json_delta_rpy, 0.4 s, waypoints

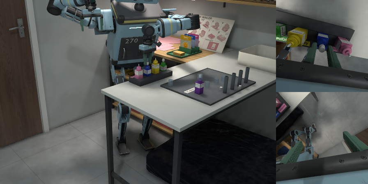R 268 -360 339, 0 0 -100, 0 -100 0, 110. L 406 -37 125, 0 0 -100, 40 -92 0, 29. Base. Camera 2190 -705 736, -87 29 -40, 32 95 0

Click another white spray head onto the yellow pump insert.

{"right": {"position": {"x": 0.0, "y": 0.0, "z": -0.1}}, "left": {"position": {"x": -3.1, "y": 20.2, "z": 35.4}}}
